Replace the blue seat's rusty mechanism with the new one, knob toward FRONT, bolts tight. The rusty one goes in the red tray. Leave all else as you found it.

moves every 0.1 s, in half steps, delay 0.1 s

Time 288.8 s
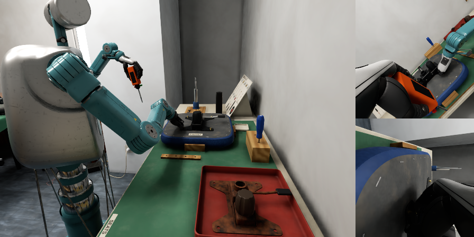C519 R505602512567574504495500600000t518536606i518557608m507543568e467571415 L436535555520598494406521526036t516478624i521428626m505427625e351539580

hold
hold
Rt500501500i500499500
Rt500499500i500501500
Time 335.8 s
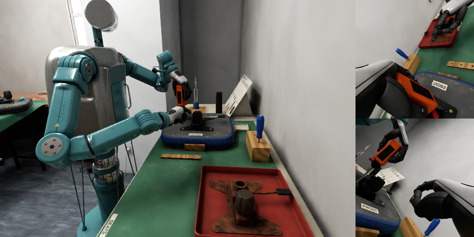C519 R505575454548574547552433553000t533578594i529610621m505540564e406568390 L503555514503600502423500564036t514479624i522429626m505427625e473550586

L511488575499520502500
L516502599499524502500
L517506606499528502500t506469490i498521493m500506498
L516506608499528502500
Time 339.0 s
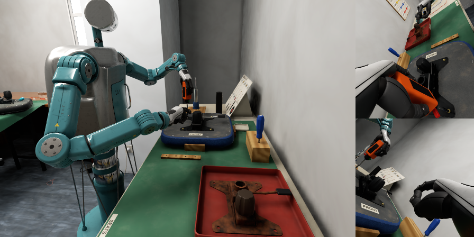C519 R505575454548574547552433553000t533578594i529610621m505540564e406568390 L511562561504600501457501590036t516478624i521427625m505427625e449544620

hold
Lt502470491i500523494
hold
hold
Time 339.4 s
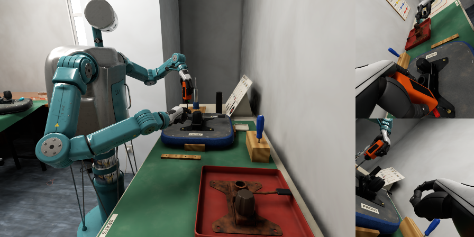C519 R505575454548574547552433553000t533578594i529610621m505540564e406568390 L511562560504600501457501590036t515478624i522427626m505427625e449545620

L499512502
hold
hold
hold
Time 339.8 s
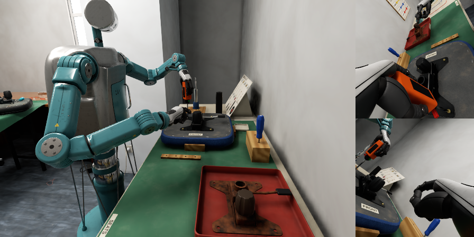C519 R505575454548574547552433553000t533578594i529610621m505540564e406568390 L511562560504600501457501590036t514478624i522427626m505426625e449545620

hold
L502512501t505470490i498523493
hold
hold
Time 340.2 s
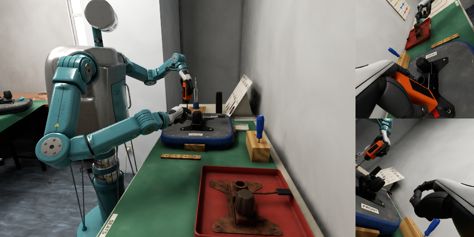C519 R505575454548574547552433553000t533578594i529610621m505540564e406568390 L511563561504600501457501590036t515478624i521427626m505427625e449545620

hold
hold
hold
L499512502
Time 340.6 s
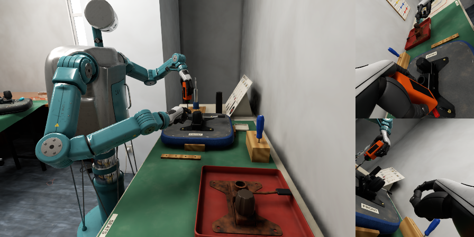C519 R505575454548574547552433553000t533578594i529610621m505540564e406568390 L511563560504600501457501590036t516478624i521427626m505427625e449545620

hold
hold
hold
hold
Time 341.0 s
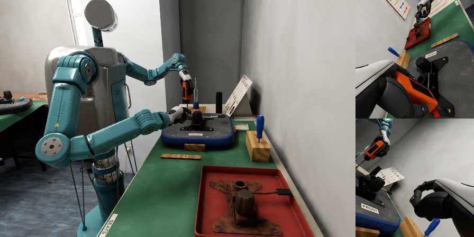C519 R505575454548574547552433553000t533578594i529610621m505540564e406568390 L511563561504600501457501590036t516478624i521427626m505427625e449545620

hold
hold
L499512502
hold
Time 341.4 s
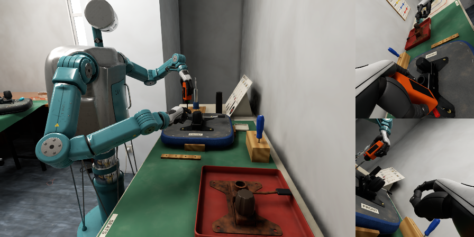C519 R505575454548574547552433553000t533578594i529610621m505540564e406568390 L511563561504600501457501590036t516478624i521427626m505427625e449545620

hold
hold
hold
L498512499
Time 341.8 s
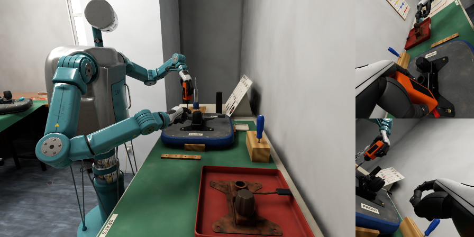C519 R505575454548574547552433553000t533578594i529610621m505540564e406568390 L512563561504600501457501590036t516478624i521427626m505427625e449545620

hold
hold
hold
hold
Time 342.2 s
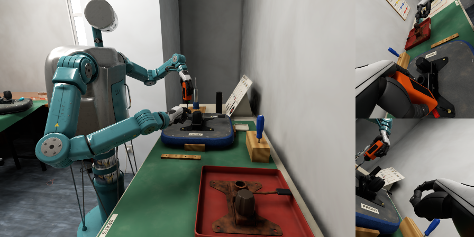C519 R505575454548574547552433553000t533578594i529610621m505540564e406568390 L511563561504600501457501590036t516478624i521427626m505427625e449545620

hold
hold
hold
hold
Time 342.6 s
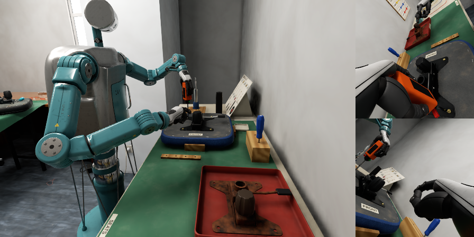C519 R505575454548574547552433553000t533578594i529610621m505540564e406568390 L511563560504600501457501590036t516478624i521427626m505427624e449545620

L499512502
hold
hold
hold
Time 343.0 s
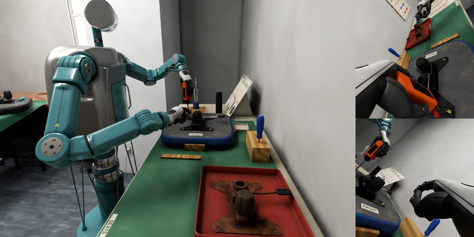C519 R505575454548574547552433553000t533578594i529610621m505540564e406568390 L511563560504600500457502590036t516478624i521427626m505427624e448545620

L499514502
hold
hold
hold
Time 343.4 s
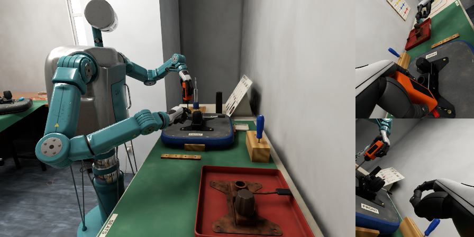C519 R505575454548574547552433553000t533578594i529610621m505540564e406568390 L511563560504600500457502590036t516478624i521427626m505427624e448545620

hold
L499506502
L499502502
L500502500
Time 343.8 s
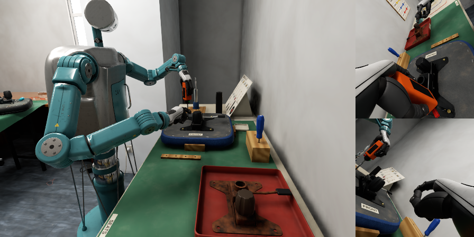C519 R505575454548574547552433553000t533578594i529610621m505540564e406568390 L511563561504600501457501590036t516478624i521427626m505427624e449545620

L500502500
L500502500502498501500
hold
L500502500500498500500
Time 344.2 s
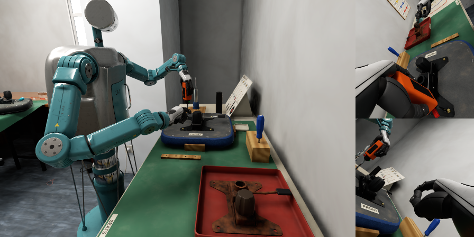C519 R505575454548574547552433553000t533578594i529610621m505540564e406568390 L511563561503600501456500590036t516478624i521427626m505427624e449545620

hold
L500498500500498500500
L500494500
L500494500500492500500
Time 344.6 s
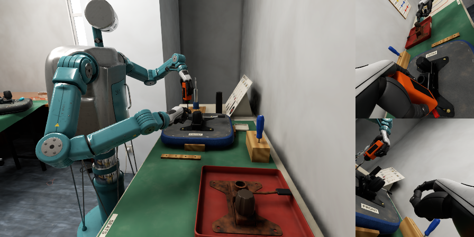C519 R505575454548574547552433553000t533578594i529610621m505540564e406568390 L511563561503600501455500589036t516478624i521427626m505427625e449545620

L500494500500486500500
L500496500500488500500
Lt502470490m499506499
hold
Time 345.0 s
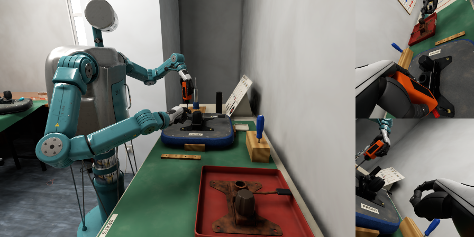C519 R505575454548574547552433553000t533578594i529610621m505540564e406568390 L511562561503600501449500586036t516478624i521427626m504427625e448544620

hold
L500488500
L500478500
L500470500
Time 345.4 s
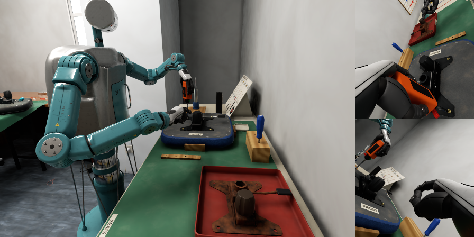C519 R505575454548574547552433553000t533578594i529610621m505540564e406568390 L511560561503600502448500586036t515478624i521427626m504427625e449544620

L500468500
L500478500
hold
hold
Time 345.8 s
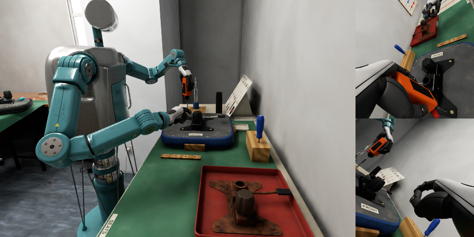C519 R505575454548574547552433553000t533578594i529610621m505540564e406568390 L511556561503600501449500586036t515478624i521427626m504426625e450542620

hold
L498504499
L496512498498500499500
L496516500
L496516500499500497500
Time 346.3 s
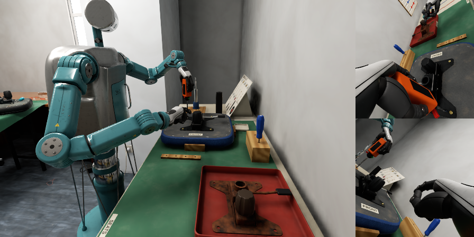C519 R505575454548574547552433553000t533578594i529610621m505540564e406568390 L511559561503600501449501586036t515478624i521427626m504426625e449543621

L497514501499500497500
L498510499
L500508500
L500506500t505470491
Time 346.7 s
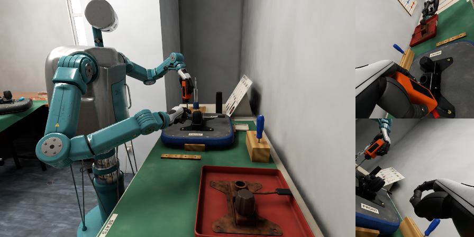C519 R505575454548574547552433553000t533578594i529610621m505540564e406568390 L511561561504600500449502586036t515478624i521427626m504426625e447544621

L500504500
hold
hold
hold
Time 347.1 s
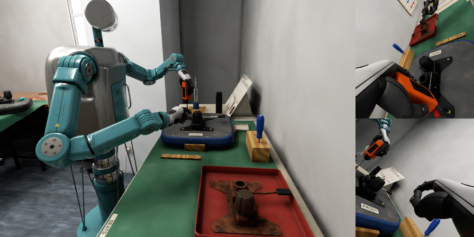C519 R505575454548574547552433553000t533578594i529610621m505540564e406568390 L511562561504600500449502586036t516478624i521427626m504427625e447544621

hold
L499498502
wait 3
L500500500
L500506500
L500508500
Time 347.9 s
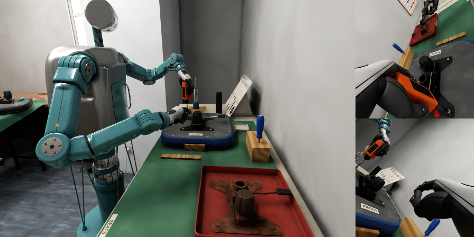C519 R505575454548574547552433553000t533578594i529610621m505540564e406568390 L511563561504600500449502586036t516478624i521427626m504427625e446545621

L500506500
L500504500t503470490
L500508500
hold
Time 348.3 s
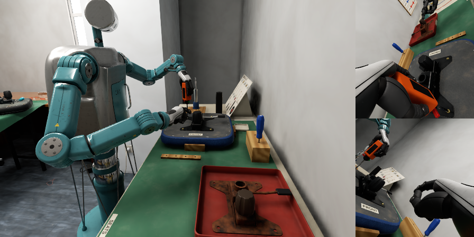C519 R505575454548574547552433553000t533578594i529610621m505540564e406568390 L511564561504600500448502586036t516478624i521427626m504427625e446545621

L502510501
hold
L500512500
hold
